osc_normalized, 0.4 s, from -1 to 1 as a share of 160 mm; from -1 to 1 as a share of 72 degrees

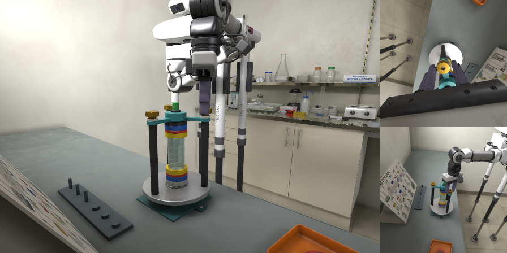R 651 439 238, 0 0 -100, 87 50 0, 36. Base. Camera 1073 735 302, -76 -62 -20, -63 78 0

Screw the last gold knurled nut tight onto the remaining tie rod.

[-0.002, 0.002, 0.000, -0.006, -0.004, 0.347, 1.00, 0.000, 0.000, 0.000]
